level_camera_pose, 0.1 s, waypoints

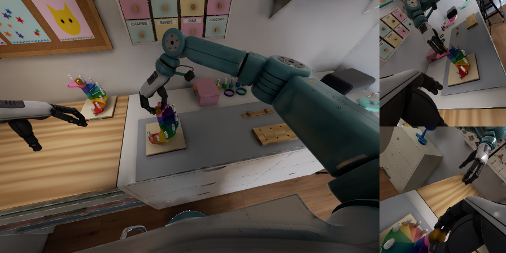R -122 340 352, 1 100 1, -92 2 -40, 20, tips 14 28 124, 24 63 126, 6 62 125. L -371 306 212, 0 100 0, -68 0 -73, 96, tips 15 12 123, 21 -106 124, 4 -106 125. Base. Head -12 52. Camera 537, 0 79 62, 100 0 0
R469585338501600501408502460020t500500500i500500500m500500500 L407577303500600500432500427096t500500500i500500500m500500500 B500500500 E500500

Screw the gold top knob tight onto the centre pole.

R469585338500600500402500518004t503508498i499495498m500497499 B500499500 E505497
